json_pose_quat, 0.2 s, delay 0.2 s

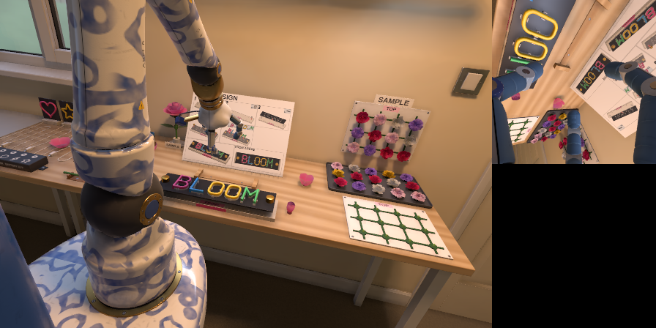R 480 -27 222, 48 -4 -88, 88 1 48, 79, tips 0 -48 146, 41 24 147, -41 24 146. Base. Camera -229 -226 550, 87 14 -48, 20 -98 8
{"arm": {"position": [0.480, -0.027, 0.222], "rotation": [0.187, 0.686, 0.684, 0.161], "gripper": 0.079, "thumb": [0.000, -0.048, 0.146], "index": [0.041, 0.024, 0.147], "middle": [-0.041, 0.024, 0.146]}, "base": [0.000, 0.000, 0.000]}

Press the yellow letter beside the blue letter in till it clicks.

{"done": true}
